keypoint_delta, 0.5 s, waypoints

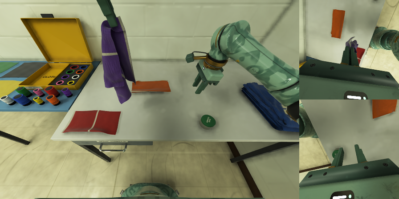R 218 309 343, -7 99 9, -1 -9 100, 35. L -102 62 345, 21 96 19, 1 19 -98, 2. Base. Head 0 49. Camera 1300, 0 75 66, 100 0 0

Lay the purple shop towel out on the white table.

R481519513381456476383465485 L500500500500499504500501495 E500500
